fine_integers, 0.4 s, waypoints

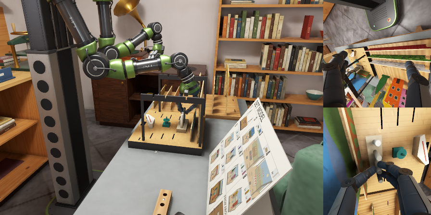R 554 -48 93, -15 1 -99, -99 0 15, 1, tips 0 -9 145, 12 9 146, -12 9 147. L 318 379 201, 0 -56 -83, 36 77 -53, 126, tips 0 75 146, 12 -74 147, -12 -75 147. Base. Camera 658 -1084 529, -19 91 -38, 98 20 0
55367,-4772,9277,21497,-21532,-1745,112,0,-929,14524,1151,886,14630,-1152,900,14651,31793,37928,20050,5305,28587,-8793,12610,0,7513,14584,1152,-7382,14663,-1151,-7454,14670,0,0,0

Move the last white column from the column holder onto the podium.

55358,-4769,9283,21495,-21528,-1747,11798,0,-7271,14629,1152,6806,14788,-1151,6825,14830,31843,37901,20093,5380,28560,-8751,12610,0,7518,14575,1151,-7392,14662,-1152,-7446,14676,16,-42,-1
